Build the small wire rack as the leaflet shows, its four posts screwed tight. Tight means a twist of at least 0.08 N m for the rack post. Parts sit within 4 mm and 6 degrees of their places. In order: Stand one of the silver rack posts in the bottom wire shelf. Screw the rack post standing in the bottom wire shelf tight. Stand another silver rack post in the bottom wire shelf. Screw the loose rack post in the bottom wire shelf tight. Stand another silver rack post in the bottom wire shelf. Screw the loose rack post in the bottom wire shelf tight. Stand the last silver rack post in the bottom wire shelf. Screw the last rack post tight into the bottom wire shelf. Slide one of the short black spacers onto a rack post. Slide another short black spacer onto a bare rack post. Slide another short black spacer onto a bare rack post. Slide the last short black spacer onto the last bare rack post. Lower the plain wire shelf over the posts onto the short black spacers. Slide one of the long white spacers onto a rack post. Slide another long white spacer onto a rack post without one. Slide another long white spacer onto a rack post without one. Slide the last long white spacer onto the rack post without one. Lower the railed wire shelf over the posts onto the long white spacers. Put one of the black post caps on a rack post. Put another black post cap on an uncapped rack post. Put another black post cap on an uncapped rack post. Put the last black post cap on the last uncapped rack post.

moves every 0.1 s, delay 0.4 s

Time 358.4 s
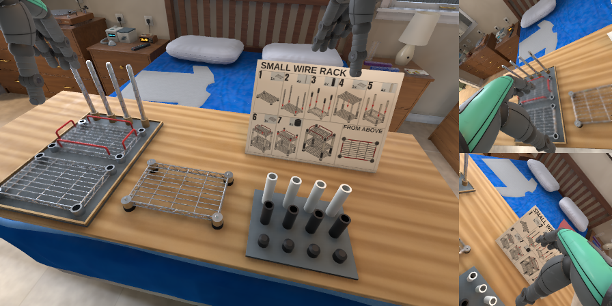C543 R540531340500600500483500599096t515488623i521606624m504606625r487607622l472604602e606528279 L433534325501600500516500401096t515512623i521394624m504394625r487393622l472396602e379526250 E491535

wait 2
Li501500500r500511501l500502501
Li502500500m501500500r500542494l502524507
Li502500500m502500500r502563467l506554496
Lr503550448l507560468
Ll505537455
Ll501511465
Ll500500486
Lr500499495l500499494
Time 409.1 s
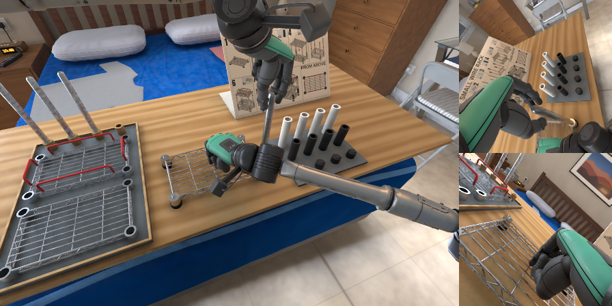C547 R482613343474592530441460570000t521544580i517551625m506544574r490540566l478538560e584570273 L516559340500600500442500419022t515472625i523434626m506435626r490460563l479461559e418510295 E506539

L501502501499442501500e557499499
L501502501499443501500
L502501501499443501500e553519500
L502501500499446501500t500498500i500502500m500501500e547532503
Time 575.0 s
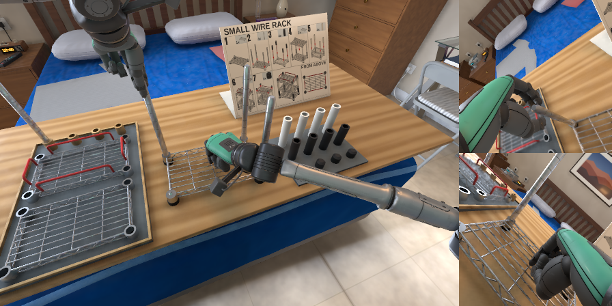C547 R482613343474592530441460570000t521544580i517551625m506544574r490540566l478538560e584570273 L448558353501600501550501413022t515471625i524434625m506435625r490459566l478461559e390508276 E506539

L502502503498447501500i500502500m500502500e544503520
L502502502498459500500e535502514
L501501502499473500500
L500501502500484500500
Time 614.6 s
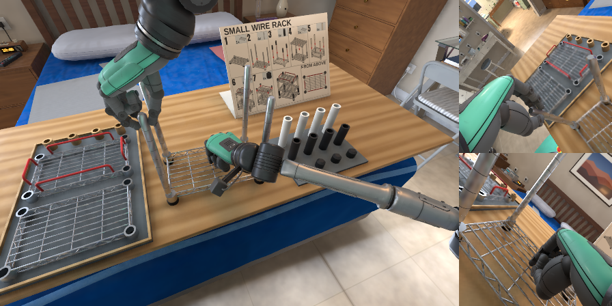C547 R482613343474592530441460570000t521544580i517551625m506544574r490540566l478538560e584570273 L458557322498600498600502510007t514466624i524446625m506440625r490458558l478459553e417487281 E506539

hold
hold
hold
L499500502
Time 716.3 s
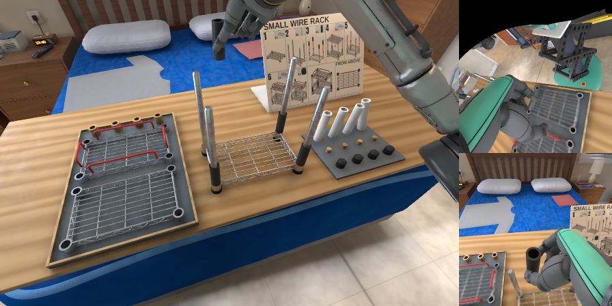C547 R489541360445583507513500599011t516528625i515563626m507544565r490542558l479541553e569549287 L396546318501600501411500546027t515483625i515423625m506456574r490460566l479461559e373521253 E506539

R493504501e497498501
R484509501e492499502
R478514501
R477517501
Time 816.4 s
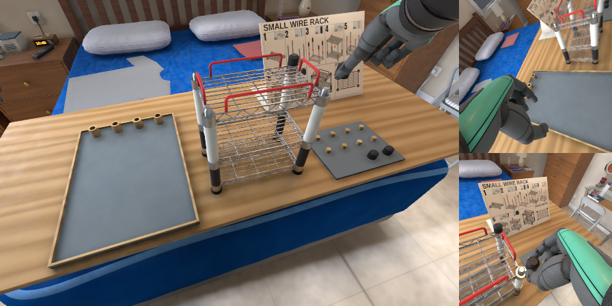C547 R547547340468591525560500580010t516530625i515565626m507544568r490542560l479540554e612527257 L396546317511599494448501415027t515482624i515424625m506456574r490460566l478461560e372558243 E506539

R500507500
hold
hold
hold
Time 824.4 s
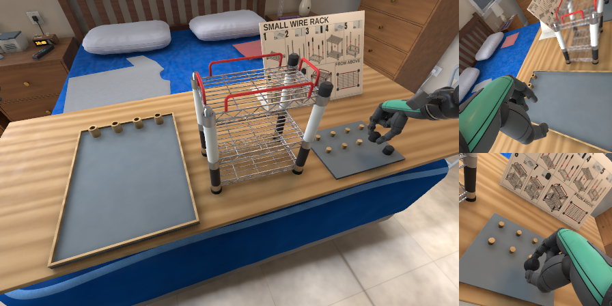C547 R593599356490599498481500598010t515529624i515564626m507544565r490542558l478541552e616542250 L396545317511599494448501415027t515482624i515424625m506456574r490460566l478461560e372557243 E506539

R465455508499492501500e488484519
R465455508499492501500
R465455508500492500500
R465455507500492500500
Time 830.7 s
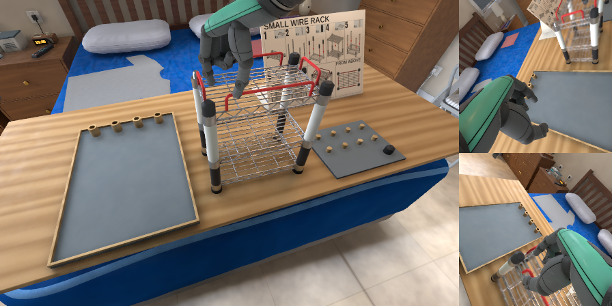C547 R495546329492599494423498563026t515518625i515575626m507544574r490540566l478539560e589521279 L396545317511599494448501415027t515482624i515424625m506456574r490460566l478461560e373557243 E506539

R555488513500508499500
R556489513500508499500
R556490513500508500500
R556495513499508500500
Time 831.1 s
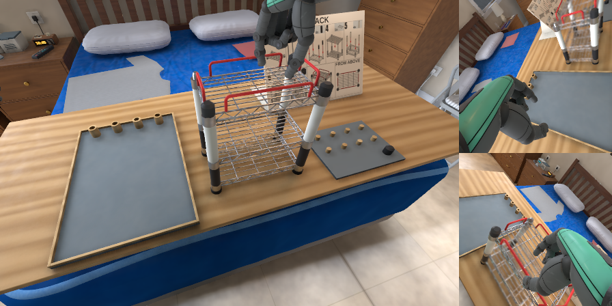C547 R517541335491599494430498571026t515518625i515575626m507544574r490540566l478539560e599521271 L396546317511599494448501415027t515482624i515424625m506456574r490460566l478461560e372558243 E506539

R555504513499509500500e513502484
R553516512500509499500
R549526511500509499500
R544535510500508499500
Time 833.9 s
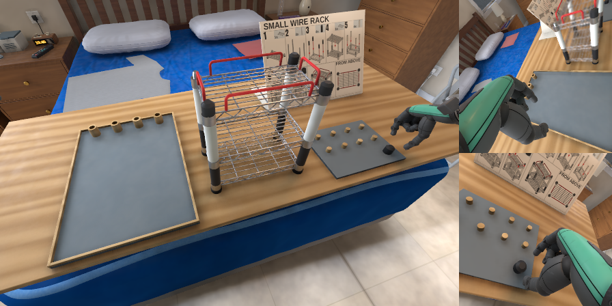C547 R616607358490599499487500599026t515518625i515575626m507544574r490540566l478539560e613545254 L396545317511599494448501415027t515482624i515424625m506456574r490460566l478461560e372557243 E506539

R496518500
R495520500e497504503
R495518499
R496513500
hold
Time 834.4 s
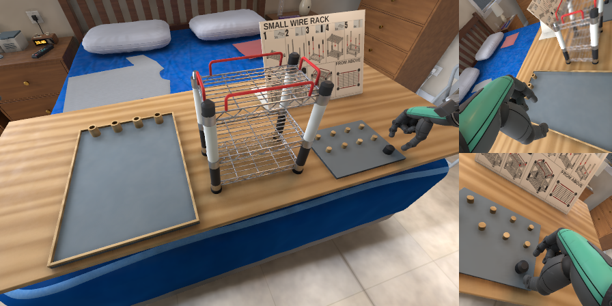C547 R615610358490599498487500599024t515520625i515573626m507544574r490540566l478539560e613546254 L396545317511599494448501415027t515482624i515424625m506456574r490460566l478461560e372557243 E506539

R499502500
hold
Rt500506500i500494500
hold
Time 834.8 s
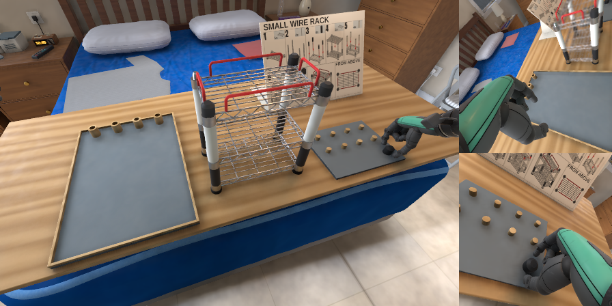C547 R613617358489599498487500599024t515520625i515573626m507544574r490540566l478539560e612548255 L396545317511599494448501415027t515482624i515424625m506456574r490460566l478461560e372557243 E506539

Rt500506500i500494500
Rt500506500i500494500
Rt500505500i500494500
Rt500505500i500494500
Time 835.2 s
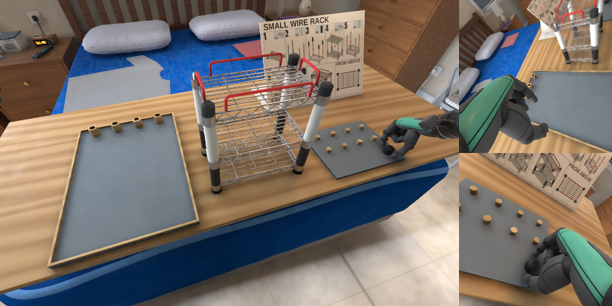C547 R613618358490599499487500599019t515523625i515570626m507544574r490540566l478539560e612549255 L396545317511599494448501415027t515482624i515424625m506456574r490460566l478461560e372557243 E506539

Rt500504499i500495499
Rt501508497i501492497m500500497r500500497l500500498
Rl501500497
Rt501511497i502490497m500500497r500500497
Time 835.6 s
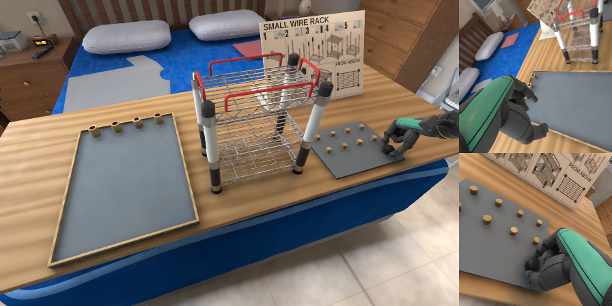C547 R613618358489599499487500599011t515528625i515565626m507544574r490540566l478539560e612549255 L396545317511599494448501415027t515482624i515424625m506456574r490460566l478461560e372557243 E506539

Rt501510498m500500497r500500497l501501497
Rm500500497
Rm500500497r500500497l500500498
R500494500m500500497l500500498
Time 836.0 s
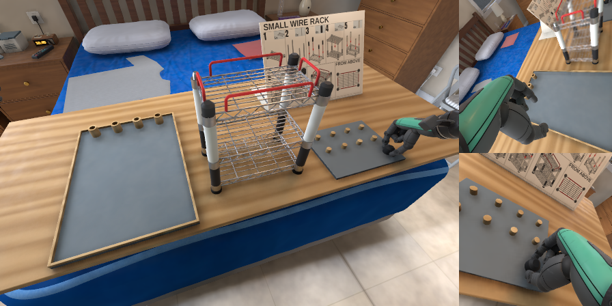C547 R613618358490599498487500599010t515529624i515563625m507544572r490540563l479539557e612549255 L396545317511599494448501415027t515482624i515424625m506456574r490460566l478461560e372557243 E506539

R500484500
R495471500500501500500m500500497r499501498l500501498
R485461500500502500500
R474456500500504500500
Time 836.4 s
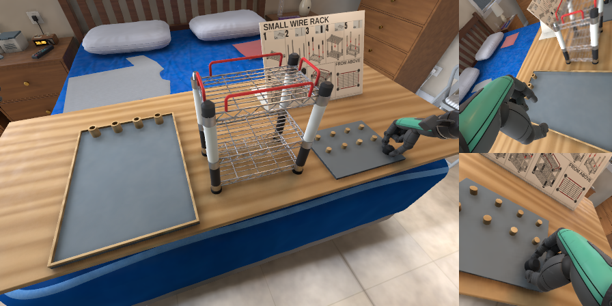C547 R613618358490599498487500599010t515529625i516563626m507544568r491540560l479540555e612549255 L396545317511599494448501415027t515482624i515424625m506456574r490460566l478461560e372557243 E506539

R466454500500505500500r500502499
R462454500500506501500
R461454500500507501500e502482499
R461454500500507501500e500482503
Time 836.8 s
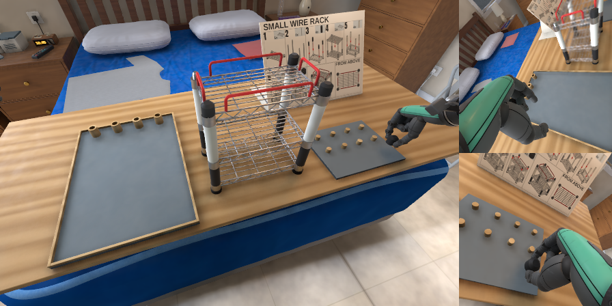C547 R609606358490599499489500599010t515529625i516563626m507544565r490541558l479541552e614545253 L396545317511599494448501415027t515482624i515424625m506456574r490460566l478461560e372557243 E506539

R461454500500506500500e497483508
R460455500499506500500
R460453501499506501500
R461454500499507501500
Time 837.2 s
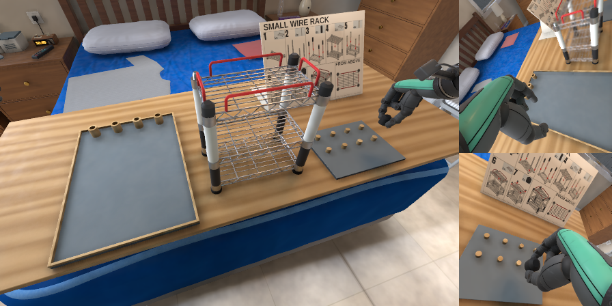C547 R594587358489599500498500600010t515529625i516563626m507544565r490543557l479541552e616538251 L396545317511599494448501415027t515482624i515424625m506456574r490460566l478461560e372557243 E506539

R461454500500507500500
R461454500500506500500
R461454500500506500500e484478518
R461455500500506500500
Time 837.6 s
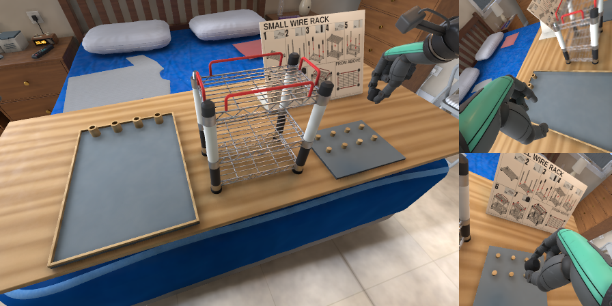C547 R579568358489599500507500600010t515529625i516563626m507544565r490543557l479541552e614531254 L396545317511599494448501415027t515482624i515424625m506456574r490460566l478461560e372557243 E506539

R459456500500507500500
R455461500500507500500
R450468500500507500500
R446479500499507500500e467480521
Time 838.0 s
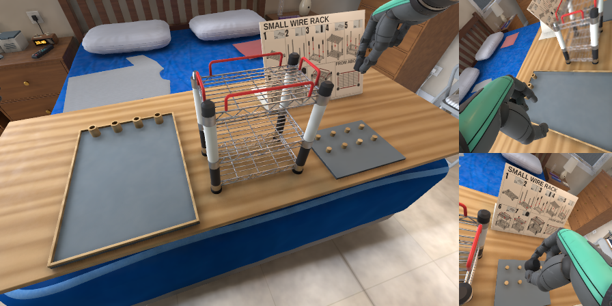C547 R563550358490599502516500599010t515529625i516563626m507544565r490543557l479541552e609524261 L396545317511599494448501415027t515482624i515424625m506456574r490460566l478461560e372557243 E506539

R443491500500507501500
R441502500500507500500
R441509500500506500500
R441512500500506500500e457495520
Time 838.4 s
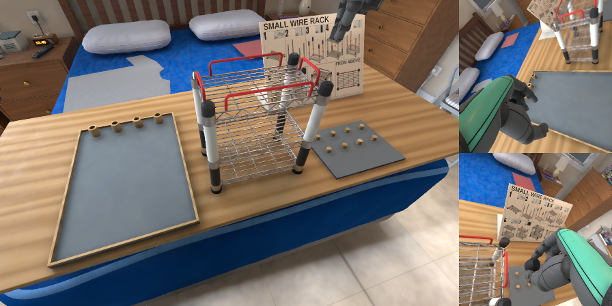C547 R544535359490599503526500597010t515529625i516563626m507544565r490543557l479541552e598516271 L396545317511599494448501415027t515482624i515424625m506456574r490460566l478461560e372557243 E506539

R442513500500506501500e457495516
R442512500500507500500
R442513500500507500500
R443513500501506500500
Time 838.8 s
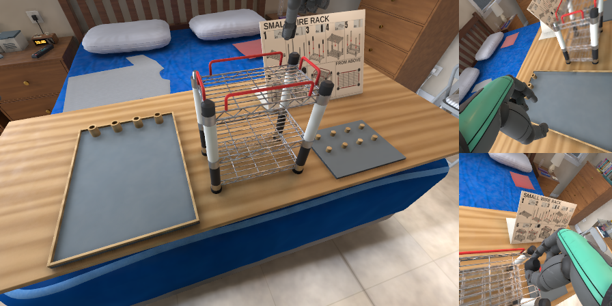C547 R521536359490599503535500594010t515529625i516563626m507544565r490543557l479541552e583511280 L396545317511599494448501415027t515482624i515424625m506456574r490460566l478461560e372557243 E506539

R448512499501505500500
R457509499501505500500
R468506499500504501500e466501499
R481504500e479498498
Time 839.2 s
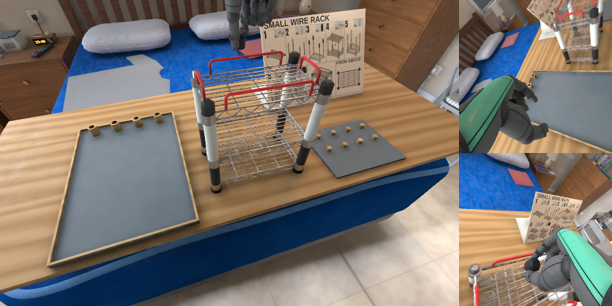C547 R497541359491599504544501590010t515529625i516563626m507544565r490543557l479541552e563509286 L396545317511599494448501415027t515482624i515424625m506456574r490460566l478461560e372557243 E506539

R492501500e490500500
Rt502510498e498500500
hold
hold
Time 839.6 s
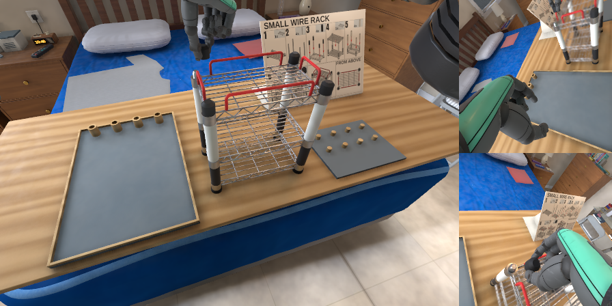C547 R481545359491599505549500587010t515529625i516563626m507544565r490543557l479541552e545511287 L396545317511599494448501415027t515482624i515424625m506456574r490460566l478461560e373557243 E506539

hold
hold
R495507501500500499500
R491514503500500498500
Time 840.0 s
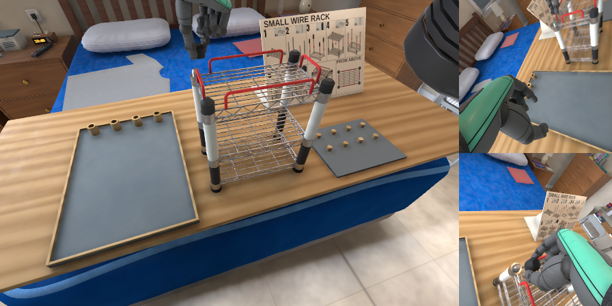C548 R480545358491599505549500587010t516529625i516563626m507544565r490543557l479541552e542510287 L396544317511599494448501415027t515482624i515424625m506456574r490460566l478461560e372557243 E506539

R490519504
R493519503500500499500
R497517501
R499513500
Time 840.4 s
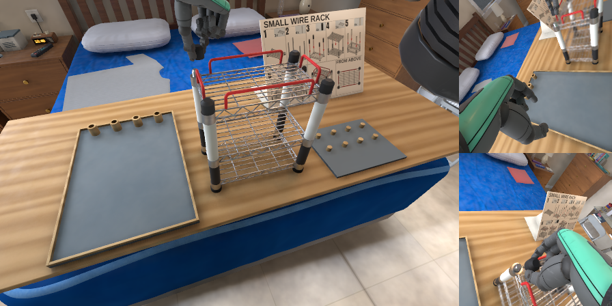C547 R478546359491599505549500587010t516529625i516563626m507544565r490543557l479541552e542510287 L396544317511599494448501415027t515482624i515424625m506456574r490460566l478461560e372557243 E506539

R501507500
hold
R500500499
hold
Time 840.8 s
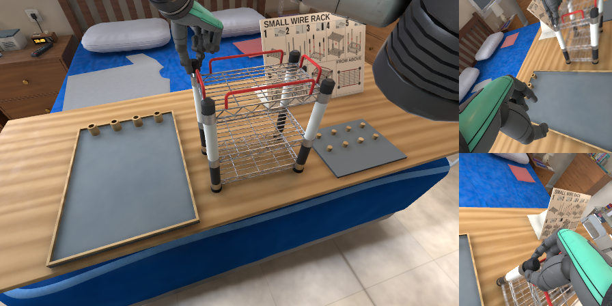C547 R476553360493600505549499587010t516529625i516563626m507544565r490543557l479541552e538514287 L396544317511599494448501415027t515482624i515424625m506456574r490460566l478461560e372557243 E506539

hold
hold
R500501499
R500503499t500507498i500492498
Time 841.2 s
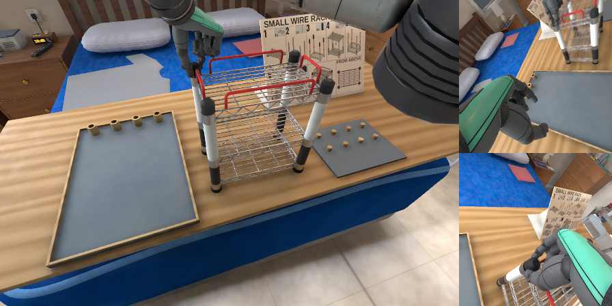C547 R476555360493600505549499587010t516529625i516564626m507544565r490543557l479541552e539515288 L396544317511599494448501415027t515482624i515424625m506456574r490460566l478461560e372556243 E506539

R500503499t500502500i500497500
Rt500499500i500501500
Rt500498500
Rt500498500i500501500
Rt500497500i500502500
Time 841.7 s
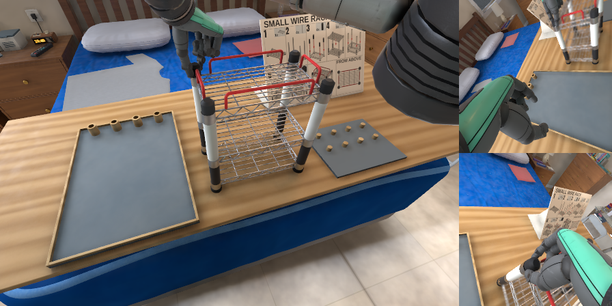C547 R476555360493600505549499587010t516529625i515564626m507544565r490543557l479541552e539515288 L396544317511599494448501415027t515482624i515424625m506456574r490460566l478461560e372556243 E506539

R500500500t500495500i500505500m500500502r500499501l500500501
Rt499495500i500505499m500501504r500498503
Rm499500506r500498504l500498505
Rm499500506r500497504
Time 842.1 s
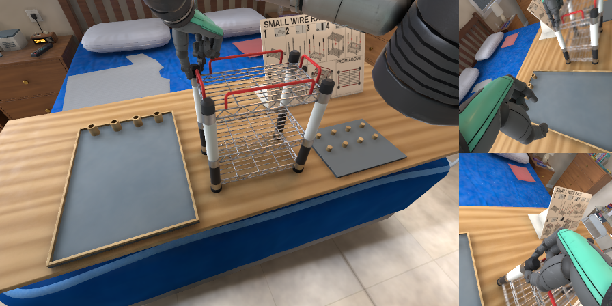C547 R476556360493600505549499587013t516527625i515566626m507544565r490543557l479541552e539515288 L396544317511599494448501415027t515482624i515424625m506456574r490460566l478461560e372556243 E506539

Rm500499505r500500505l500500503
Rm500500502l501500502
Ri500499500m500500502r500501503l501500502
Rm500500501
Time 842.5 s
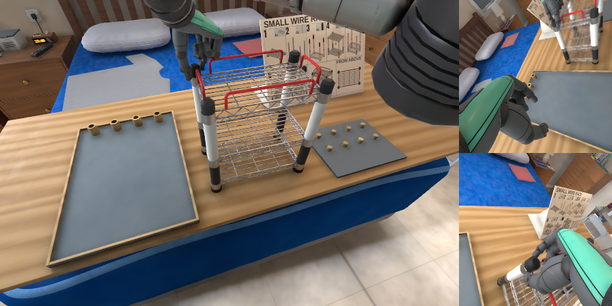C547 R476556360493600505549500587020t515522625i515571625m507545569r490541560l478540554e539516288 L396544317511599494448501415027t515482624i515424625m506456574r490460566l478461560e372556243 E506539

Rl500500501
R500498499t500498499i500502500
R502490498t500495499i500505500
R505481497t500498500i500502500
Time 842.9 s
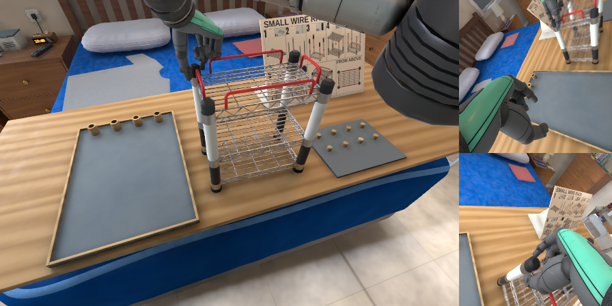C547 R476556360493600505549500587021t515522625i515572625m506544574r490540566l479539559e539516288 L396544317511599494448501415027t515482624i515424625m506456574r490460566l478461560e372556243 E506539

R516473497t500494500i500506500
R528470496
R541472497e537484498
R549478497e545487496
R553484497e548490494
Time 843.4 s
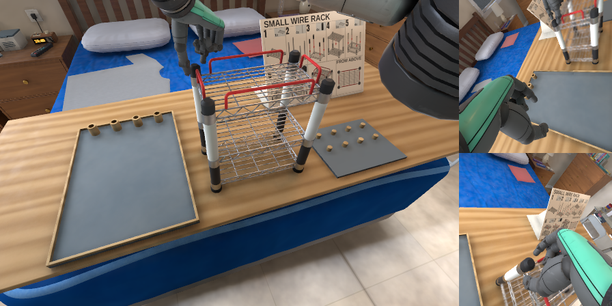C547 R477551359492600505549500587026t515519624i515575625m506544574r490540566l479539559e540514287 L396544317511599494448501415027t515482624i515424625m506456574r490460566l478461560e372556243 E506539

R554490496
R555493497
R556496498
R556499497
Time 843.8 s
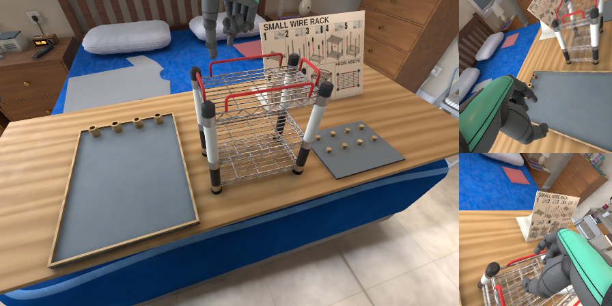C547 R494542358492600505549499587032t515514624i515579625m506544574r490540566l479539559e554509287 L396545317511599495448501415027t515482624i515424625m506456574r490460566l478461560e372557243 E506539

R556499497e541505484
R555500497e540503480
R556500497
R555499496
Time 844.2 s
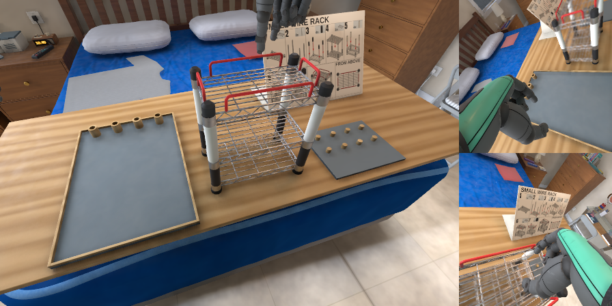C547 R517539357492600505549499587032t515514624i515579625m506544574r490540566l479539559e573510283 L396546317511599494448501415027t515482624i515424625m506456574r490460566l478461560e373557243 E506539

R555501496
R551499497
R546499498
R535499498e515501485
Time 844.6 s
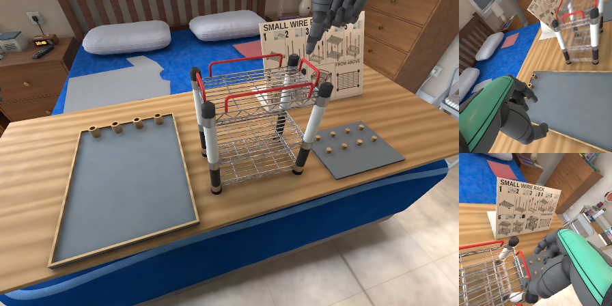C547 R539540356492600505549499587032t515514624i515579625m506544574r490540566l479539559e590512276 L396546317511599494448501415027t515482624i515424625m506456574r490460566l478461560e373558243 E506539

R524500498
R512499499
hold
hold
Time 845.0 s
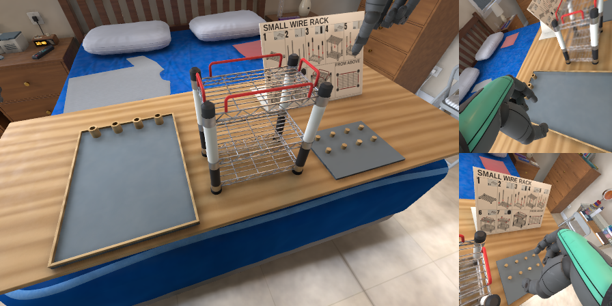C547 R559540355492600505549500587032t515514624i515579625m506544574r490540566l479539559e602516267 L396546317511599494448501415027t515482624i515424625m506456574r490460566l478461560e372558243 E506539

hold
R500500500
hold
hold
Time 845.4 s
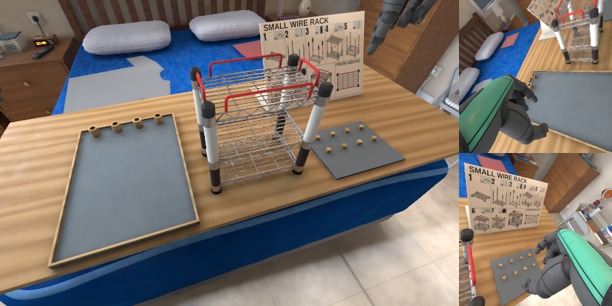C547 R564540354492600505549500587032t515514624i515579625m506544574r490540566l479539559e605516264 L396546317511599494448501415027t515482624i515424625m506456574r490460566l478461560e373558243 E506539

hold
hold
hold
hold
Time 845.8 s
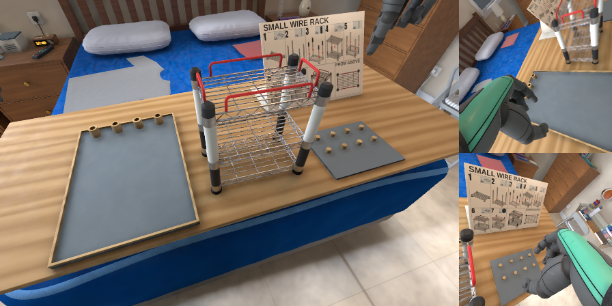C547 R564540354492600505549500587032t515514624i515579625m506544574r490540566l479539559e604516264 L396546317511599494448501415027t515482624i515424625m506456574r490460566l478461560e372558243 E506539

hold
hold
hold
hold
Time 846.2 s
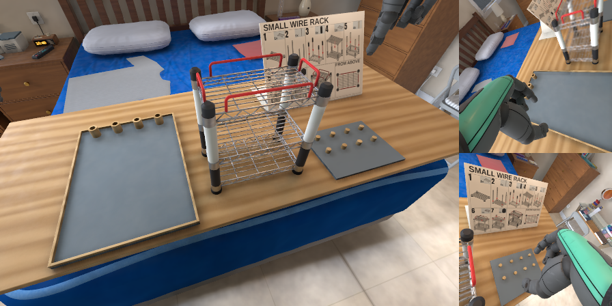C547 R564540354492600505549500587032t515514624i515579625m506544574r490540566l479539559e604516264 L396546317511599494448501415027t515482624i515424625m506456574r490460566l478461560e373558243 E506539

done
